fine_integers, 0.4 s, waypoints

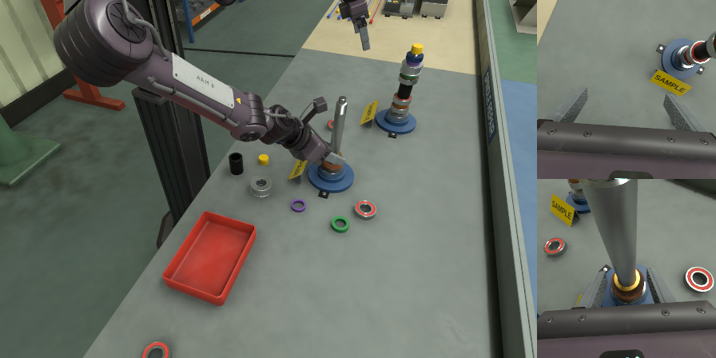R 462 -44 905, 46 61 -64, 80 -60 0, 57. L 381 365 1020, 30 17 -94, 50 -87 0, 110. Base. Camera 648 -691 1477, -35 61 -71, 88 48 -1
46220,-4369,90517,-22829,-11364,-10649,5684,38087,36462,102012,-29056,-7777,-5125,11000,0,0,0

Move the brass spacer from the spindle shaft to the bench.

46279,-4149,90260,-22832,-11362,-10637,0,37959,36362,102086,-29060,-7780,-5125,11000,-5,-3,2
